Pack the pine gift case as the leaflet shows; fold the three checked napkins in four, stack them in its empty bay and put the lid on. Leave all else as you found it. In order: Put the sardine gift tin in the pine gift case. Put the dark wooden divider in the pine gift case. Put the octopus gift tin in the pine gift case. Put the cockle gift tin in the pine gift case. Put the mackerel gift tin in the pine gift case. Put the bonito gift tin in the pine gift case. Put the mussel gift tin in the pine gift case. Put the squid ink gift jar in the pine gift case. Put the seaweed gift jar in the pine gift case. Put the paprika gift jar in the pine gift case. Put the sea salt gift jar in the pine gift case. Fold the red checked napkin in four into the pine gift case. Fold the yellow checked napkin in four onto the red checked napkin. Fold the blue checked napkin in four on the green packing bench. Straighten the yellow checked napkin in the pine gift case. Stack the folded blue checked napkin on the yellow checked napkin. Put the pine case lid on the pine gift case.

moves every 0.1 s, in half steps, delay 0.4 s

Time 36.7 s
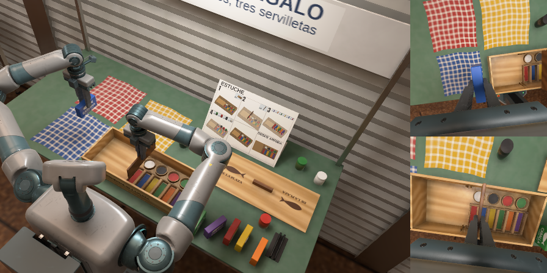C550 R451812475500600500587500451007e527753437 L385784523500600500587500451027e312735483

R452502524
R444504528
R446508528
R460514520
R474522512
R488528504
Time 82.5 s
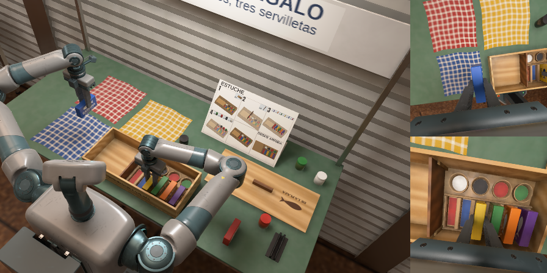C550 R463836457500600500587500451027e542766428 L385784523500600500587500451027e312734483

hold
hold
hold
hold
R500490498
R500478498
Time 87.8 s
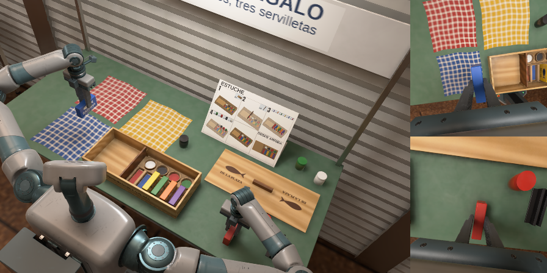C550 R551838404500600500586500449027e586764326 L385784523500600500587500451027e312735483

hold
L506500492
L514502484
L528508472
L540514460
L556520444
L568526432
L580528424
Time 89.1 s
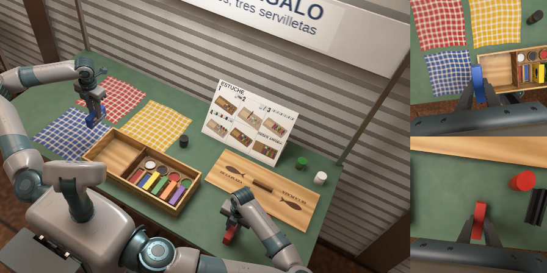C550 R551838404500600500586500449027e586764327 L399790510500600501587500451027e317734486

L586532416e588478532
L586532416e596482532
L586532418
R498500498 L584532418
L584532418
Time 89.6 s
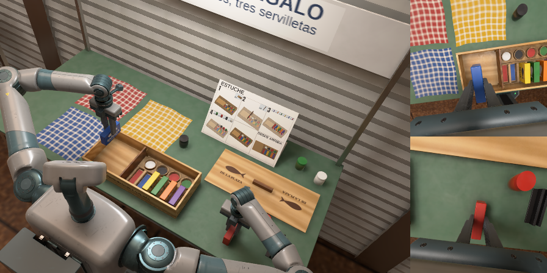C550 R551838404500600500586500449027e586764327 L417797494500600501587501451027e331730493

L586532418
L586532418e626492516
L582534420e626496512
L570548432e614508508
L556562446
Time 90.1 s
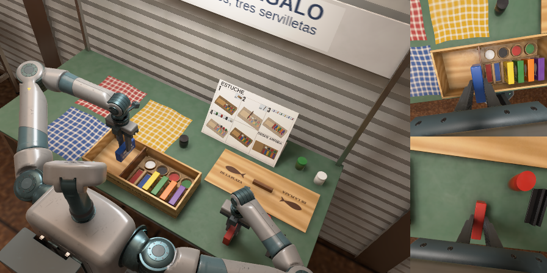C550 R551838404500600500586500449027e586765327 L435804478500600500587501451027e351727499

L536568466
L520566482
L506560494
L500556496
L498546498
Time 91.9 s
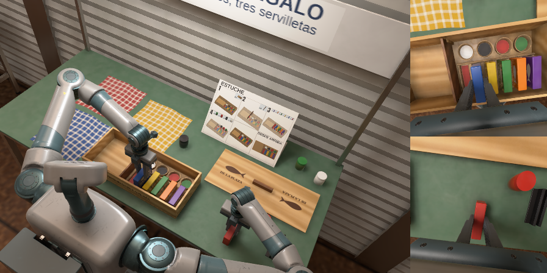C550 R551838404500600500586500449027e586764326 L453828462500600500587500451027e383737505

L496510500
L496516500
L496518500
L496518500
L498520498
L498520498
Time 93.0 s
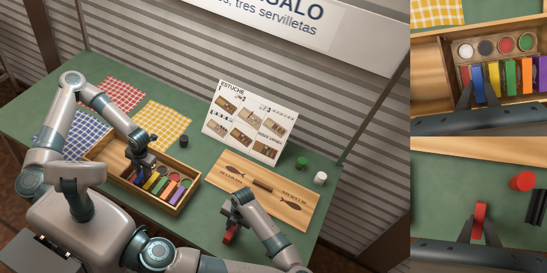C550 R551838404500600500586500449027e586765327 L452834463500600500587500451027e383741505

hold
hold
L498500498500500500510
L498500498500500500506
hold
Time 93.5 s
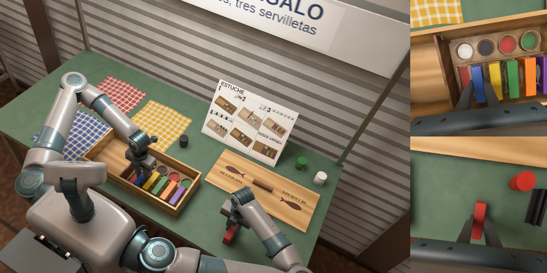C550 R551838404500600500586500449027e586765327 L452836463500600500587500451027e384743505

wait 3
L496490500
L496478500
L498458500
L498442498
L498428498
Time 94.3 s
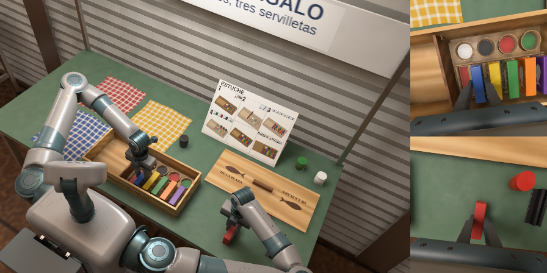C550 R551838404500600500586500449027e586765327 L452836463500600500587500451033e384743505

L498420500500500500537
L502418506
L510422518
L528444542e498468492
L546468564
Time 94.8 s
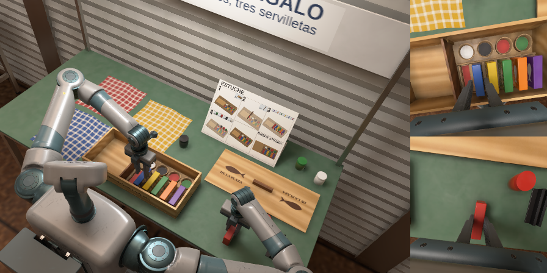C550 R551838404500600500586500449027e586765327 L452827463500600500587500451036e382737505

L560488582
L568500592
L570504596
L572506598
L570506598502498498500e550516498
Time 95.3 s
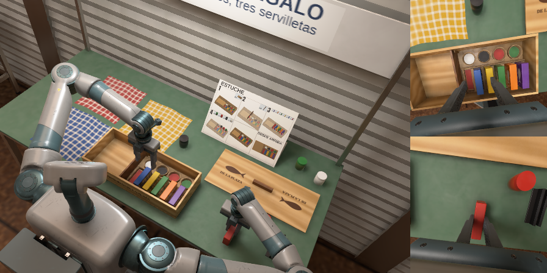C550 R551838404500600500586500449027e586765327 L456815468500600500587500451070e381729503

L572506596
L570504598
L572506598
L570506598
L570506596
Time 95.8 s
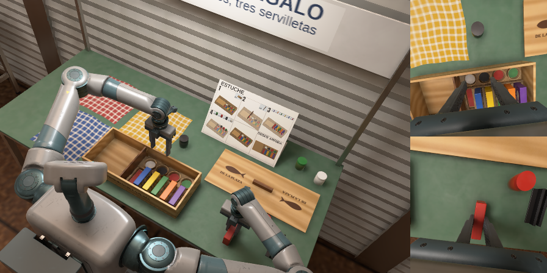C550 R551838404500600500586500449027e586765326 L471815488499600499587500451070e388733503

L570506594e582526482
L566510588
L554522572
L538538554
L522552532
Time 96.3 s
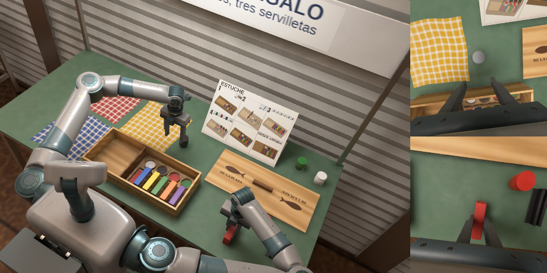C550 R551838404500600500586500449027e586764326 L485817508500600499587500451070e401738502

L508560516
L502552504
L498540500
hold
L498510498
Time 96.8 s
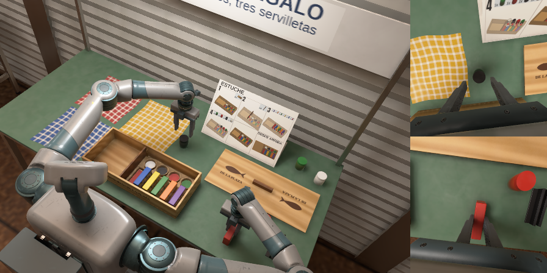C550 R551838404500600500586500449027e586765326 L496823523500600499587500451070e414745499

hold
hold
hold
hold
hold
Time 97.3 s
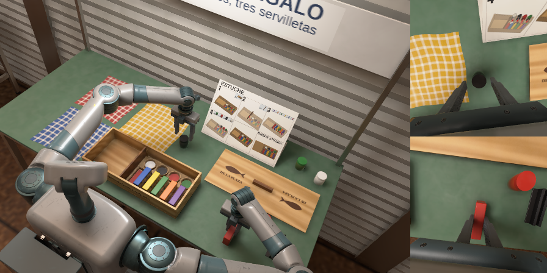C550 R551838404500600500586500449027e586765326 L496830523500600500587500451070e415750499

L496498500
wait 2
L496502500
L498510498
L498522498e510514498
L498532498e510514496
L498538498e510518496
L498538498e512528498
L498530498e508524498
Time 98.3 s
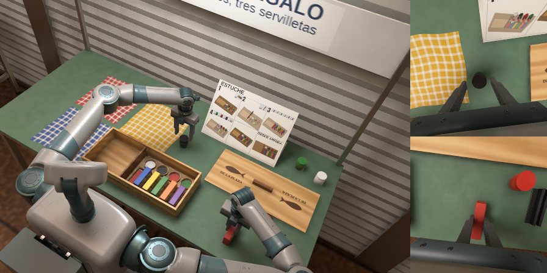C550 R551838404500600500586500449027e586765326 L496831523500600500587500451070e415750499

L498522500
L498514500
L498506500
hold
hold
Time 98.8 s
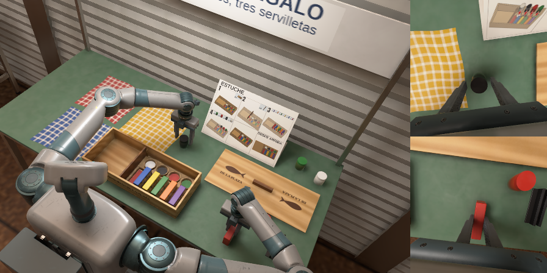C550 R551838404500600500586500449027e586765326 L496838523500600500587500451070e416753499

L498498498500500500494
hold
hold
L498498498500500500494
hold
L496498500500500500494
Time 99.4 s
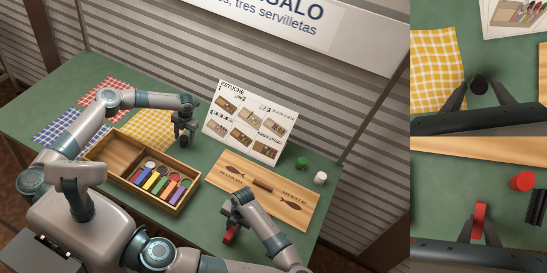C550 R551838404500600500586500449027e586764326 L496840523500600500587500451070e416755499

hold
L496498500500500500494
hold
L498498500500500500494
hold
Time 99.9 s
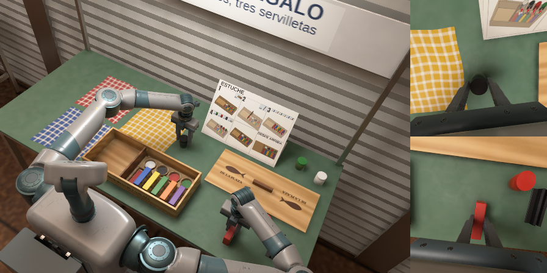C550 R551838404500600500586500449027e586764326 L497840523500600500587500451052e416755499

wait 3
L498490498
L498478498
L498456498
L496436498
L496414498
L492398500e496446496
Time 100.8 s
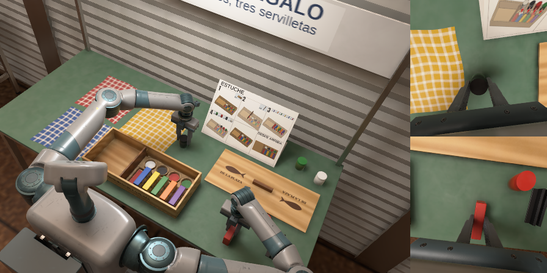C550 R551838404500600500586500449027e586764326 L497840523500600500587500451047e416755499

L478390502e484440500
L458394504e460436504
L426418506
L402446508
L384470510
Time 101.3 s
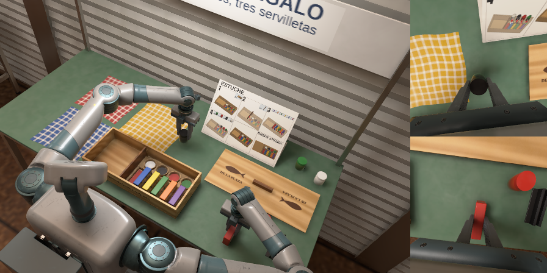C550 R551838404500600500586500449027e586764326 L496827523500600500587500451047e415748499

L376482512
L374488512e384490518
L374490510e384490512
L374490510e386492506
L374490510e388498502
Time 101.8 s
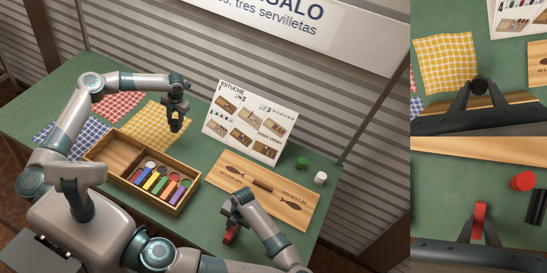C550 R551838404500600500586500449027e586765327 L482812524500600500587500451047e400738502

L374492510e390502498
L374490510e388502492
L374490512e390502488
L376490512e394506484
L376490512e396508480
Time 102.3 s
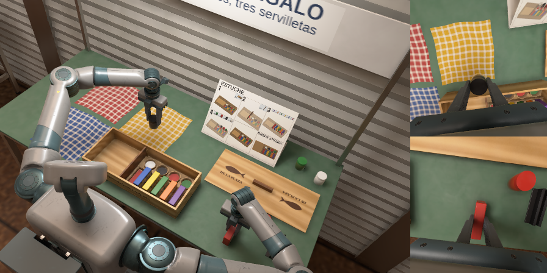C550 R551838404500600500586500449027e586765326 L460810526500600500587500451047e374735504

L376490510e394508474
L376490510e396508470
L376490510
L378492510
L382490510
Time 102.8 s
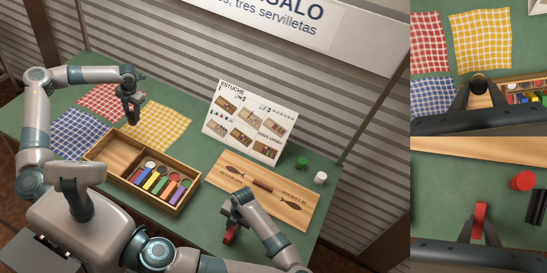C550 R551838404500600500586500449027e586764326 L432809529500600500587500451047e351736502

L396492508
L412492508
L434494504
L454494504
L474496500
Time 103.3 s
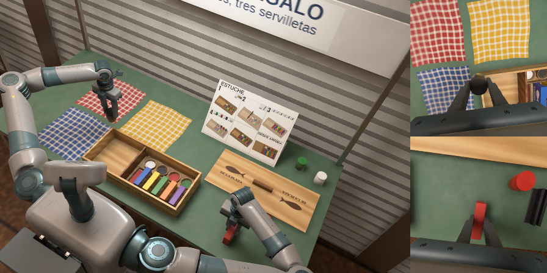C550 R551838404500600500586500449027e586764327 L407807531500600500587500451047e329739494

hold
hold
hold
hold
hold
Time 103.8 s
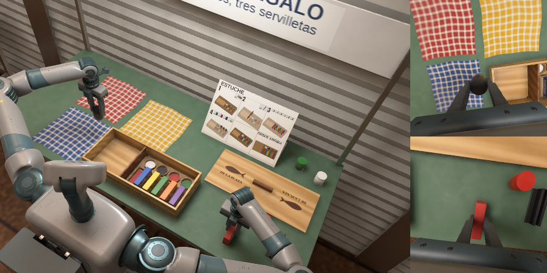C550 R551838404500600500586500449027e586764327 L393806533500600500587500451047e320741489

hold
L502498498
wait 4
R498490498
R498478498
R500458498
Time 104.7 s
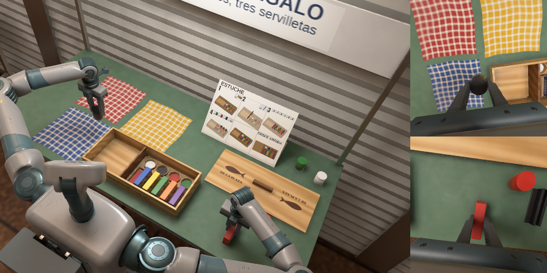C550 R551838404500600500586500449027e586764327 L393806533500600500587500451047e320741489

R500438500
R500414498
R496398500
R480396510
R460406522e506464556 Le504498502
R432436540
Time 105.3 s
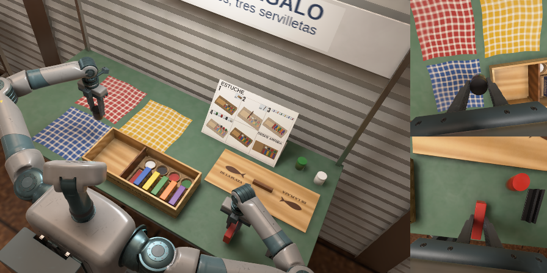C550 R551833404500600500586500449027e587763326 L393806533500600500587500451047e320741489

R412464552
R398486558
R394494562
R392498560
R392498560502498502500e476494642
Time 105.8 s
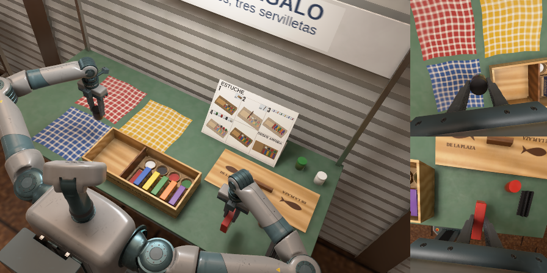C550 R544814408500600500586500449027e587756333 L393806532500600500587500451047e320741489

R392498560e470488638
R392498562
R392498562
R394498562
R394498560
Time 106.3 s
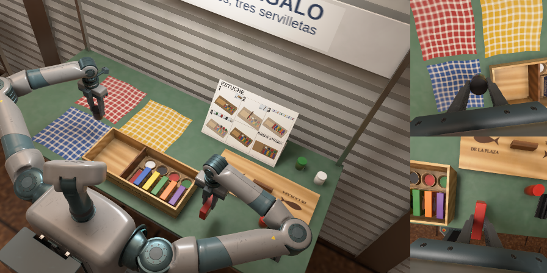C550 R523813421500600500586500449027e586755361 L393806533500600500587500451047e320741489

R394498560500498500500
R394498560
R394496562
R394496562
R394496562
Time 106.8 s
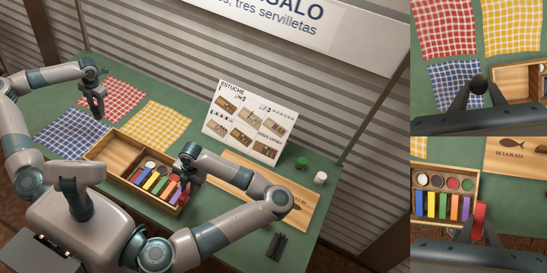C550 R503813433500600500586500449027e576753390 L393806533500600500587500451047e319741489

R394498560
R394498560
R394498560
R396498560
R396498560
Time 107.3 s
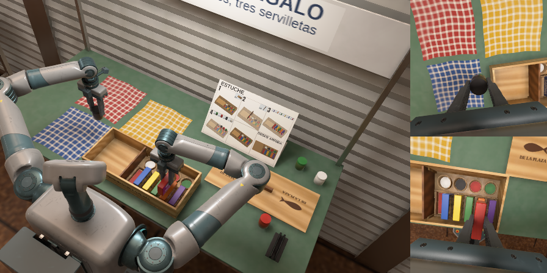C550 R479813447500600499587499450027e559752414 L393806533500600500587500451047e319741489

R396498560502498500500
R404502556
R416508548
R440528532e440514530
R466546518
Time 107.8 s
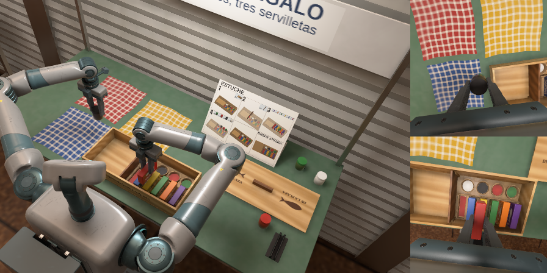C550 R457813460500600499587499450027e539751431 L393806533500600500587500451047e320741489

R486560506502500502500
R496562500
R500552498
R500540498 L500496496
R500522498
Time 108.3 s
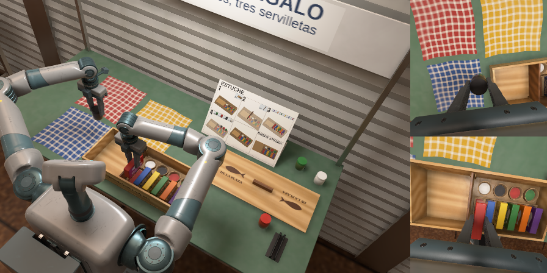C550 R443818468501600500587499451027e523752439 L393806533500600500587500451047e320741489

hold
hold
hold
hold
hold
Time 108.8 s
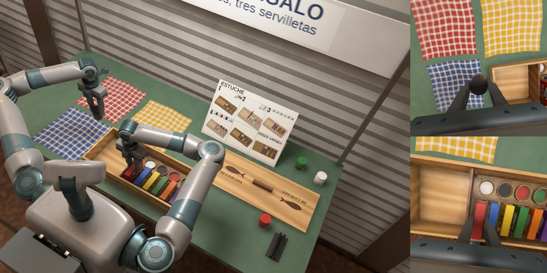C550 R442828468500600500587500451027e522759440 L393806533500600500587500451047e320741489

hold
R502496496
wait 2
R500502496
R500508496500498500500
R500514496
R500518498
R500520498
R500520496
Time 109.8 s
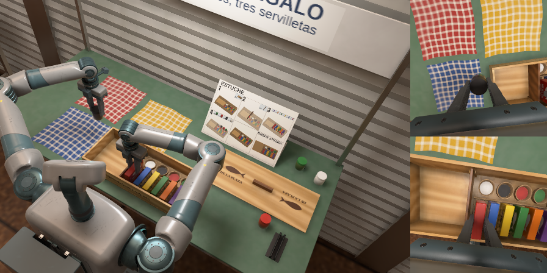C550 R443828468500600500587500451027e523760439 L393806533500600500587500451047e320741489

R500518496
R502518496
R502518498
R502516498
hold
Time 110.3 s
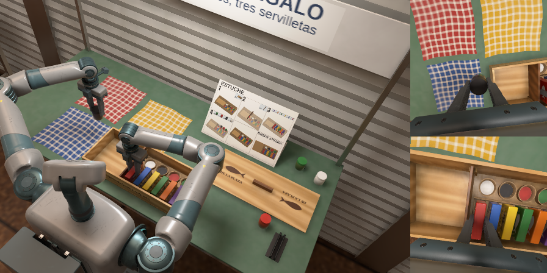C550 R442833468500600500587500452027e522762440 L393806533500600500587500451047e320741489

R500504496
hold
hold
hold
R502498498500500500510
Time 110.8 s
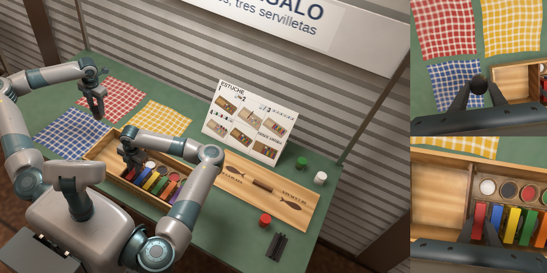C550 R442836468500600500587500451027e523765439 L393806533500600500587500451047e320741489

R502498498500500500506
hold
hold
hold
hold
R500488496
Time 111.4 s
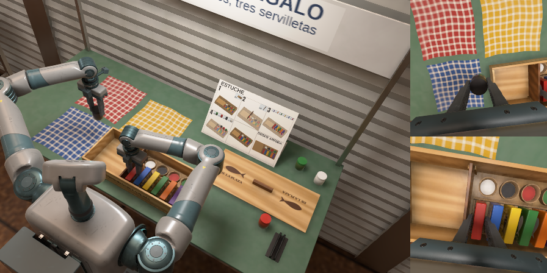C550 R442836468500600500587500451037e522765439 L393806533500600500587500451047e320741489

R500476496
R500454498
R500438498
R500422498
R502414496e500442500
R506410496
R516412494502500500540
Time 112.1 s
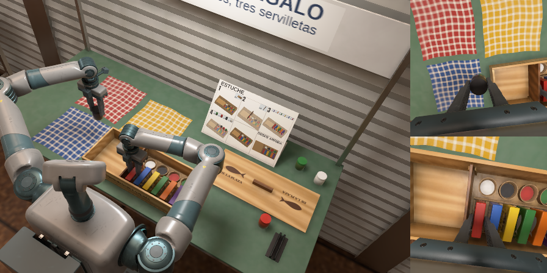C550 R442834468500600500587500451033e522763439 L393806533500600500587500451047e320741489

R544430494502500498540
R574448492504500498533
R604470492504500498500
R620480492506500496500
R626486490506500496500
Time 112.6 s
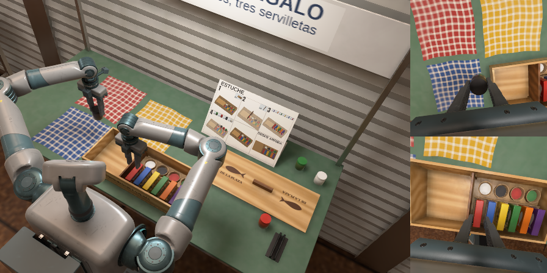C550 R443817468500600500587500451042e523752439 L393806533500600500587500451047e320741489

R626488490506500496500
R626490490506500496500
R628490490506500496500
R630490490506500496500
R630490490506500496500
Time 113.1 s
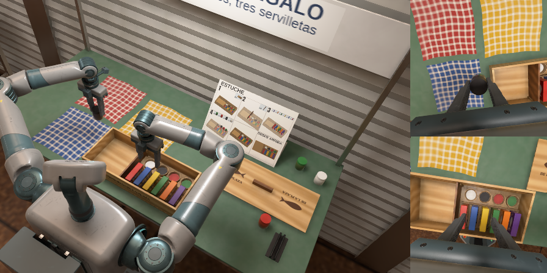C550 R463810467502600504587500451075e539748430 L393806533500600500587500451047e320741489

R628490490506500496500e572498420
R628490490506500496500e564494420
R628492490506500494500e562498418
R628494490506502494500
R628494490506502494500
